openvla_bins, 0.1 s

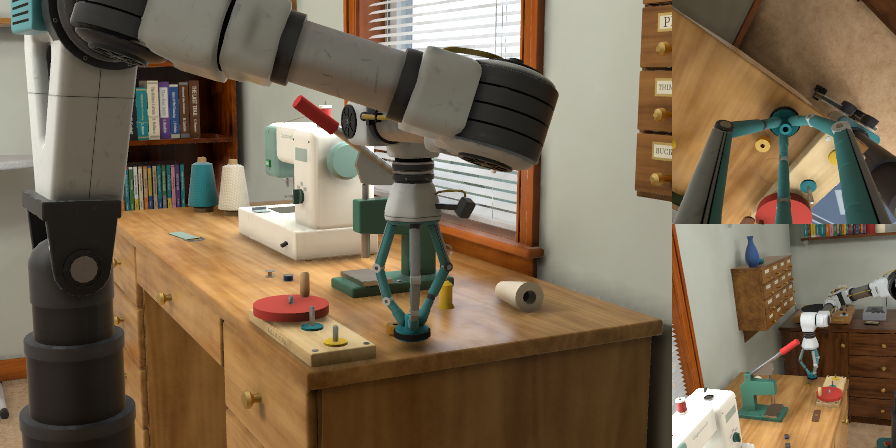R 112 139 1328, 1 99 15, -88 8 -47, 13, tips 0 -11 198, 12 7 199, -12 6 199. Base. Camera 395, -1 -99 -16

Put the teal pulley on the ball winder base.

119 115 128 128 122 127 0 128 128 128 128 128 127 128 128 128 128 128 128
